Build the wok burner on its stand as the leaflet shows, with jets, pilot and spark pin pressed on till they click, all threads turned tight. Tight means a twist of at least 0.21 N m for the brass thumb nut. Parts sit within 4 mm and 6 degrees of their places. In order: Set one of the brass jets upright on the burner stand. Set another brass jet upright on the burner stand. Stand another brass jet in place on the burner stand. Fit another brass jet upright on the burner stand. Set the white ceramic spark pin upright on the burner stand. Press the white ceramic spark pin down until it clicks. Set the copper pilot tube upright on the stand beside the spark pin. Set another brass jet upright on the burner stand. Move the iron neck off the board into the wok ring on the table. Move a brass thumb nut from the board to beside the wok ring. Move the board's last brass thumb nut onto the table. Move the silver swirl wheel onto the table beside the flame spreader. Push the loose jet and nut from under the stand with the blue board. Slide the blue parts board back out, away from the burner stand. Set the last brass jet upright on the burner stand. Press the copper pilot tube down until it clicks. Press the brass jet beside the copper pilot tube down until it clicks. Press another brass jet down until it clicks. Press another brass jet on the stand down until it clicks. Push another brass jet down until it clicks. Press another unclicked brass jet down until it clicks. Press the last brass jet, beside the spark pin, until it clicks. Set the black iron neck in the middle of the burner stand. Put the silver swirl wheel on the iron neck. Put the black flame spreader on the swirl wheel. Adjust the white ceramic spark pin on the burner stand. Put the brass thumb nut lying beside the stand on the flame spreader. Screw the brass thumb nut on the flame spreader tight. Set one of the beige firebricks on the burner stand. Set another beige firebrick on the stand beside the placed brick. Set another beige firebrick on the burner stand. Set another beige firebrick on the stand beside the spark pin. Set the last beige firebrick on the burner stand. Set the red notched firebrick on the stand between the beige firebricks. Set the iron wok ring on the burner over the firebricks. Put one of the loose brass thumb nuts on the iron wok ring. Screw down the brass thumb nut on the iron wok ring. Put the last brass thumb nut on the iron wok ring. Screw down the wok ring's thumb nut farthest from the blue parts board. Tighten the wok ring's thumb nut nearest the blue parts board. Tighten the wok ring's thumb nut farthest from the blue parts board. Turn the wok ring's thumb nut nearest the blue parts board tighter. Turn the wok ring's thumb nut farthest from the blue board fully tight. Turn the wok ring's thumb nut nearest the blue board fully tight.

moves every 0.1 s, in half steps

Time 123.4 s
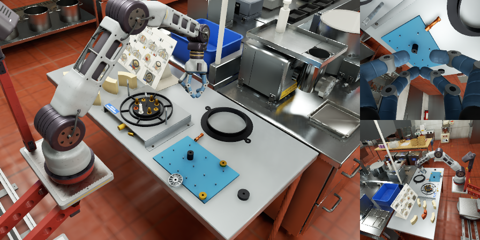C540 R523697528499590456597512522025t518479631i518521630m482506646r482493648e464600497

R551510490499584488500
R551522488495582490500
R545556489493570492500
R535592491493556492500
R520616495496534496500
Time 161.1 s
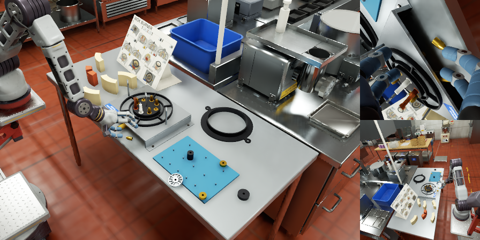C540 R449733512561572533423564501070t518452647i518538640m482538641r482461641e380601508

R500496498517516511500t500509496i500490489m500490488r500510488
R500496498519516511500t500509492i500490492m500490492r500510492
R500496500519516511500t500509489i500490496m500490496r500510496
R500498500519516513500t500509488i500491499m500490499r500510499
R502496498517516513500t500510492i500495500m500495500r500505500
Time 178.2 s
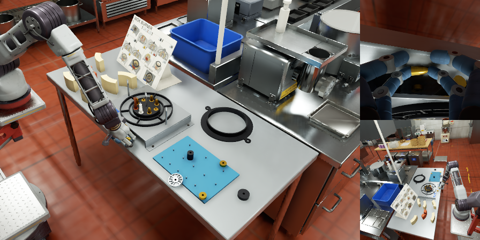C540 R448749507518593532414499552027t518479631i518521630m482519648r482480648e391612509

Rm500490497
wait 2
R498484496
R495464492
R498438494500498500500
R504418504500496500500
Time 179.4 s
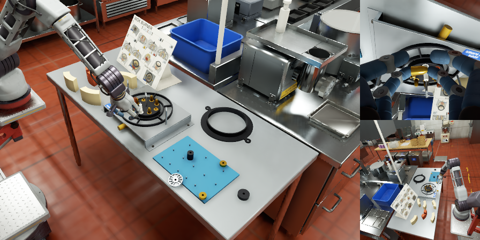C540 R454713516515593533410499543027t518479631i518521630m482519648r482480648e378594521

R558432588498478502500
R563460602498474500500
R566482608500472500500
R568496612500472500500
R570500609500474500500
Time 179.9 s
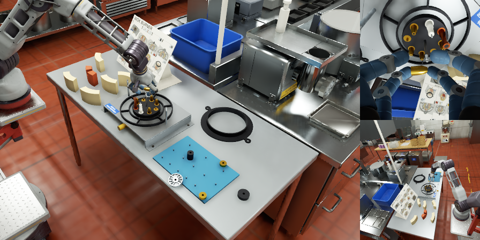C540 R470703543506594534402499520027t518479631i518521630m482519648r482480648e386598535

R570500609502474500500
R572502607502472498500
R574510605502472498500
R573524603504474500500
R565548596504476500500
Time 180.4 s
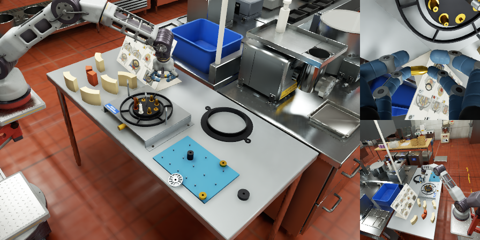C540 R489705571497594535400499495027t518479631i518521630m482519648r482480648e403616548

R552572587504478498500
R539596569502484498500
R530610554502488498500
R527616544502490498500
R525614540502490500500
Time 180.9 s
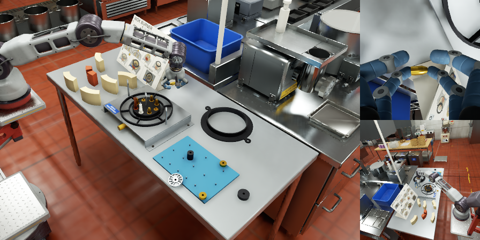C540 R500730589492593536402499480027t518479631i518521630m482519648r482480648e415645557

R516596527502492500500
R509572515
R505544508
R502532504
R500514500
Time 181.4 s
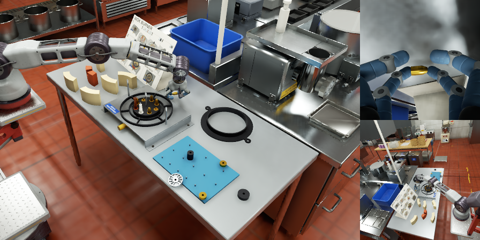C540 R503747594491593536403499476027t518479631i518521630m482519648r482480648e419664560

R500512498
R498508496502500498500
hold
hold
Ri500501500m500508500r500492500
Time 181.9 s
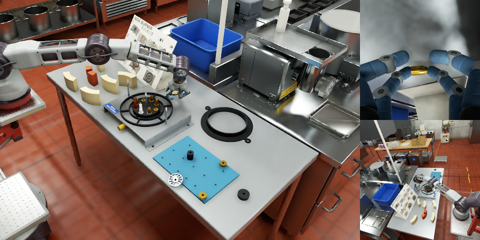C540 R502748594490593535403499476026t518479631i518520630m482519648r482480648e419665560

Ri500501500m500507500
Ri500501500m500506499
Ri500501500m500507500r500495500
R500508496i500501500m500503500r500499500
Ri500501500r500501500
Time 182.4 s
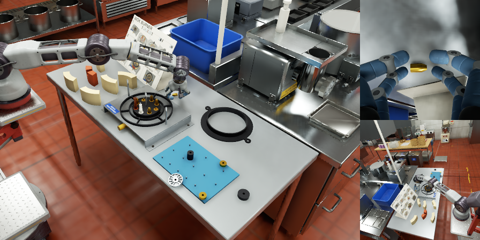C540 R502748594490593535403498476026t518479631i518520630m482528648r482471648e419665560

Ri500501500
Ri500500501
Ri500500501
Ri500500499
Ri500500499
hold
R500506496
R500492496
R500476496504494494500
R500470498505472484500
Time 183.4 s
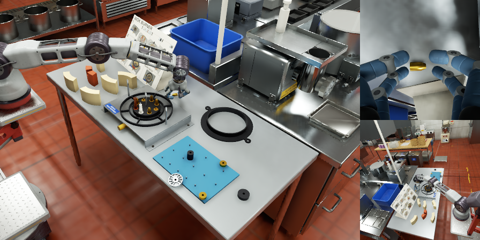C540 R502746594490593535403500475026t518479631i518520630m482528648r482473648e418662560

R498476502502448474500
R496488504502432468500r500500499
R496492502499424464500m500500499
R498498502499422464500
R496496504498422466500
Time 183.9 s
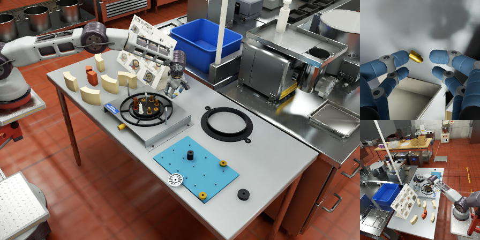C540 R502742594497595533439524425026t518479631i518520630m482527647r482473647e416651561

R496500504496422466500r500499500
R496498504496422466500
R496500502494422468500
R496498502494422470500
R496498502492420470500
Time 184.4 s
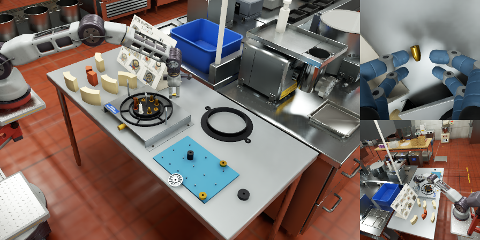C540 R501742595503596528512527405026t518479631i518520630m482528647r482472647e414644563

R496498502492420470500
R496498504490420471500
R496498504488420473500
R496498504488420473500
R496500502488420475500
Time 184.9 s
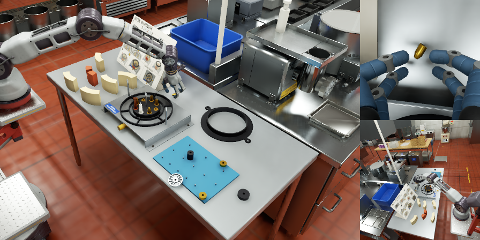C540 R500742596509597523578507438026t518479631i518520630m482528647r482472647e412638565

R496498502486420475500
R496498502484420475500
R494500502484420475500
R494498504482420477500
R496498504480420477500
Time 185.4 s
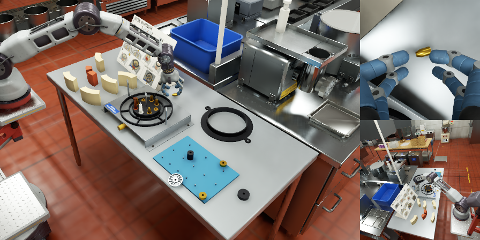C540 R499741596516597518598482508026t518479631i518520630m482528647r482472647e409633567

R496500504481420479500
R496500502479422479500
R496498502479422481500
R496498502477420482500
R496498502477420482500
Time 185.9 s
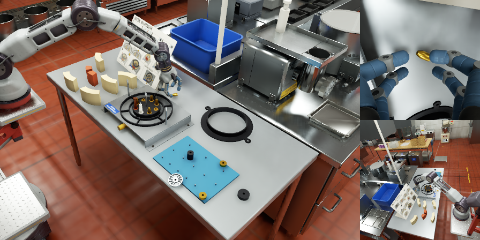C540 R498741597522597513562475575026t518479631i518520630m482528647r482472647e407630570

R494498504475420484500
R496498504475422484500
R496500504473424484500
R496500502473428486500
R496500502479444491500
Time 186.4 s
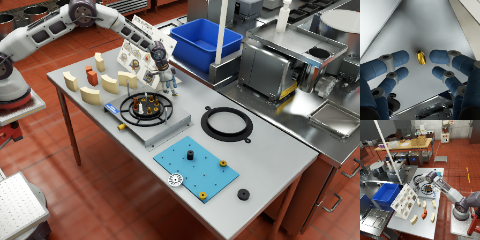C540 R497741598529595509494493600026t518479631i518520630m482528647r482472647e405627572

R498498500488462495500
R500500500494482496500
R500500500498494498500
hold
hold
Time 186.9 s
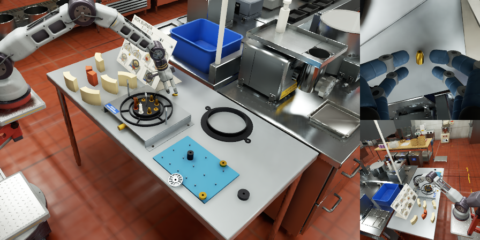C540 R497741598530595508476500597026t518479631i518520630m482528647r482472647e405626572

Rm500495500r500505500
hold
hold
hold
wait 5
R500508500
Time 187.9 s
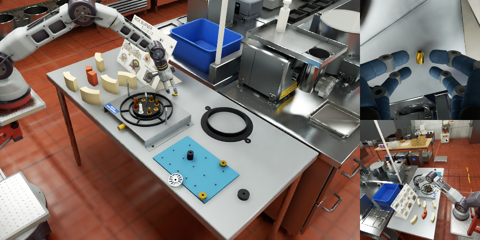C540 R497741598530595508476499597026t518479631i518520630m482523647r482477647e405626572

R502518500
R502530500500500498500
R502534500
R500530500
R500520500
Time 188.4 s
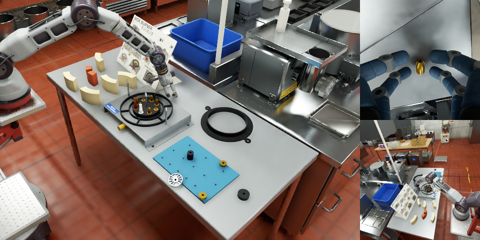C540 R497747598531595508476500597026t518479631i518520630m482523647r482477647e407630573

R500510500
hold
R500500500
hold
Rm500496501r500505500
Rm500495500
Rm500495500r500505500
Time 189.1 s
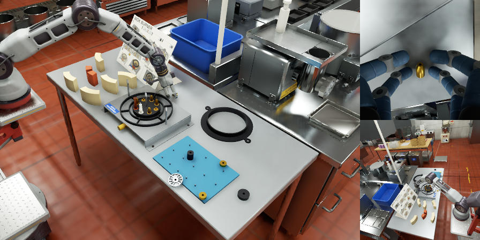C540 R497749598531595508476500597026t518479631i518520630m482520647r482480647e407631573

Rm500494499r500506499
Rm500494499r500506499
Rm500494499r500506499
Rm500494499r500506499
Rm500494499r500506499
Rm500494499r500506499
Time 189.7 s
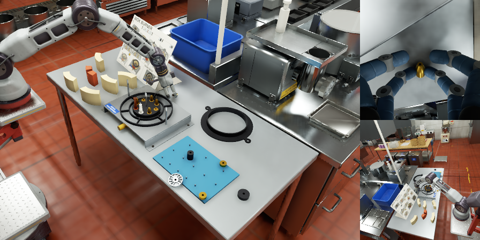C540 R497749598531595508476500597026t518478631i518520630m482514647r482487647e407631573

hold
Rm500494498r500506498
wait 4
R500502500
hold
hold
R500486500
R498466500498500500500
R494436496492494499500
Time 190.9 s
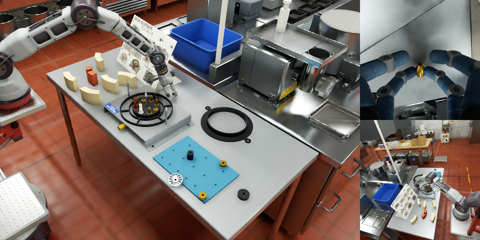C540 R497745598531595507476500597026t518479631i518520630m482514647r482487647e406629573

R489412491482488499500
R479392483470478502500
R468390478458468505500
R460410469445460510500
R455442463435454513500
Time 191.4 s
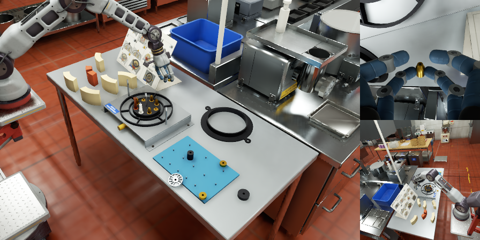C540 R490720592529594485454528584026t518479631i518520630m482514647r482487647e396613575

R455474459431452517500
R455490459431452521500
R453502461432454527500
R453502461432458531500
R453504459432462537500
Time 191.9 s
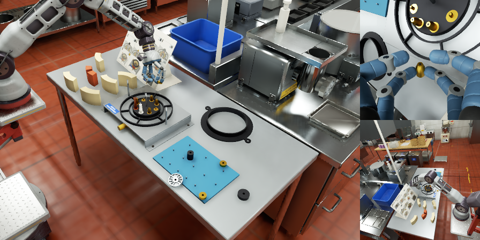C540 R478716580528577443419551530026t518479631i518520630m482514647r482487647e392613584

R453506459433464541500
R453506459433468545500
R453506461433472547500
R457514461439478546500
R462522467447484544500
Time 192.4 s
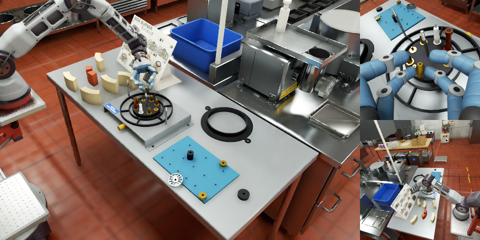C540 R466717568524543413403516482026t518479631i518520630m482514647r482487647e395622592

R475532480464492529500
R489536493485498511500
R498524498496500502500
hold
hold
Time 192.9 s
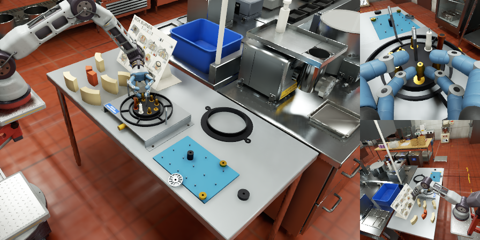C540 R463723566522531408403500477026t518479631i518520630m482514647r482487647e398630594

R500500500
hold
R502500502
R504502504
hold
R500504502
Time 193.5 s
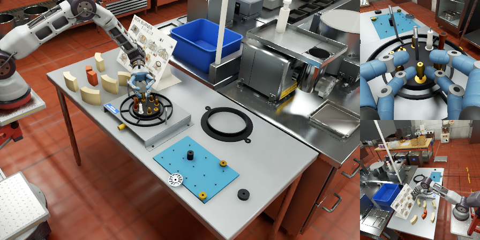C540 R463723566522532408403500477026t518479631i518520630m482514647r482487647e398630595

R500504500
R500506500
R500506500
R500506500
R500506500
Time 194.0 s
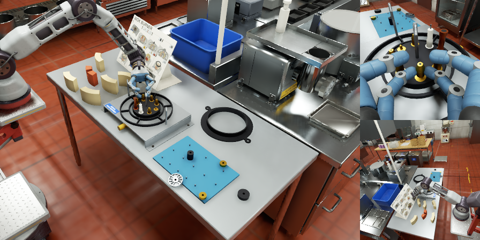C540 R463725566522532408403500477026t518479631i518520630m482514647r482487647e398632595

R500506500
R500506500
hold
hold
R500500500
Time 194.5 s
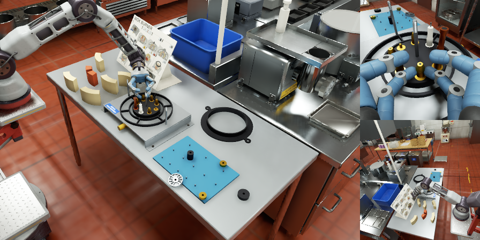C540 R463726566522532408403500477026t518479631i518520630m482514647r482487647e399632595

hold
hold
Rm500504499r500496499
hold
hold
Rm500505500r500495500
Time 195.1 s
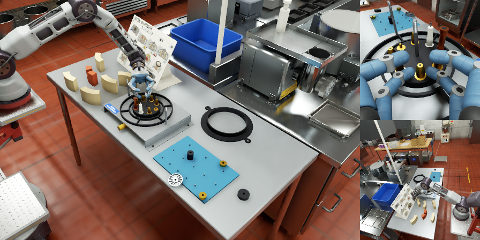C540 R463726566522532408403500477026t518479631i518520630m482517646r482483646e399632595

Rm500506501r500494501
hold
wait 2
Rr500499500
hold
hold
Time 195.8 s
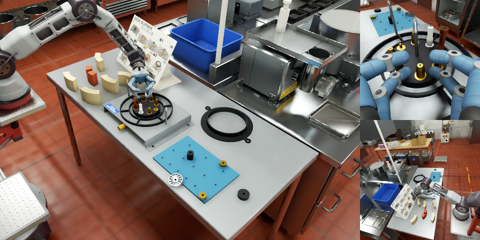C540 R463726566522532408403500477026t518479631i518520630m482522647r482477647e399632595

R500488500
R500470500
R500442500
R500420500
R500408500
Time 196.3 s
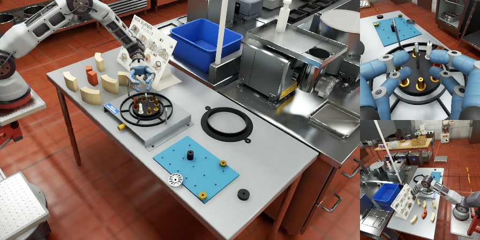C540 R463712566522532408403500476026t518479631i518520630m482522647r482477647e395624593

R500412500
R500432500500500500500
R500458500
R502482500
hold
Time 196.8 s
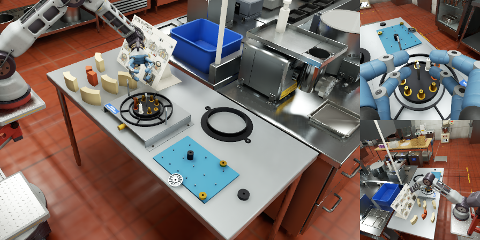C540 R463699566522532408403500476026t518479631i518520630m482522647r482477647e390615590

hold
hold
B500497500
B500491500
R500500500 B500481500
B500471500
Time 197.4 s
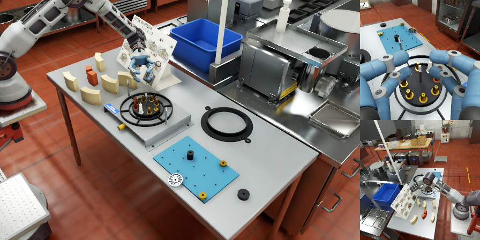C540 R465699564522532408403500476026t518479631i518520630m482522647r482477647e393615587

B500462500
B500454499
B500446499
B501440500
B501436500
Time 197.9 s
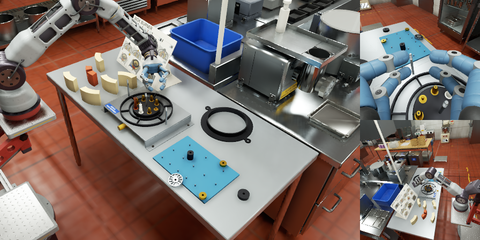C540 R483699544522532408403500477026t518479631i518520630m482522647r482477647e410615569

R500500500 B500433500
B500431499
B501430499
B501431499
B500434500
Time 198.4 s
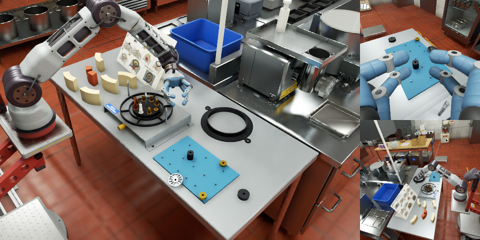C540 R509699517522532408403500477026t518479631i518520630m482522647r482477647e436615541

B500438500
B501443500
B501450500
B500458500
B500466500
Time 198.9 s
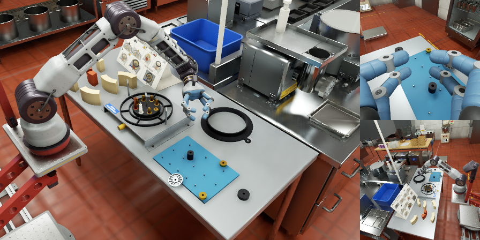C540 R528699495522532408403500477026t518479631i518520630m482522647r482477647e455615520

B501475499
B501485499
B500494500
hold
hold
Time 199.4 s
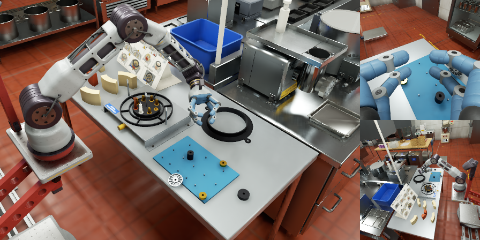C540 R534699490522532408403500477026t518479631i518520630m482522647r482477647e461615514

hold
hold
Rt500499501m500501500r500499500
Rt500492507i500507507m500509502r500491502
Rt500475516i500524516m500525504r500475504
Rt500458516i500538517m500541502r500459502
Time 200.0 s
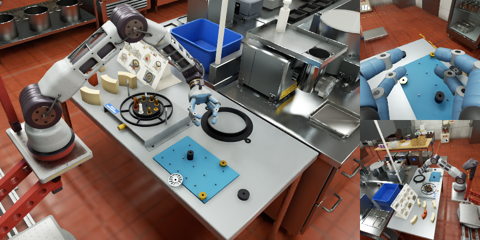C540 R534699490522532408403500477057t518462643i518535642m482538651r482462650e461615514

Rt500458508i500541510m500542498r500459498
Rt500472500i500528502m500529495r500471495
Rt500490498i500516498
Rt500496499i500509498
hold
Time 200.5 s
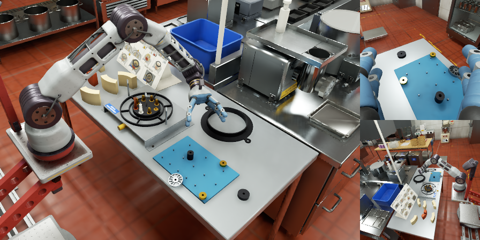C540 R534699490522532408403500477126t518426647i518573647m482573647r482427647e461615514

Rt500498499r500499500
R500500500502500498500t500507500i500497500m500498500r500502500
R498502498507504489500t500511500i500493500m500494500r500506500
R496506496515510479500t500512500i500491500m500491500r500510500
R496512496525518462500t500510500i500490500m500490500r500510500
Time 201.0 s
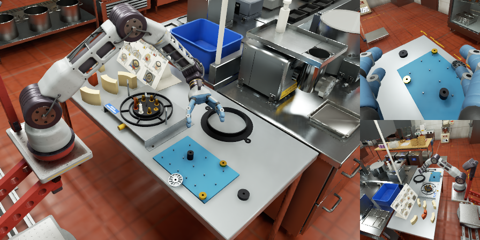C540 R533700490522535409402509480116t518436647i518567647m482568647r482432647e460613514

R492516495534526447500t500507500i500490500m500490500r500511500
R491518493540532441500t500505500i500489500m500489500r500511500
R491518493542536441500t500504500i500489500m500489500r500511500
R489518493540540443500t500504500i500489500m500488500r500511500
R489516491540544443500t500506500i500489500m500488500r500511500
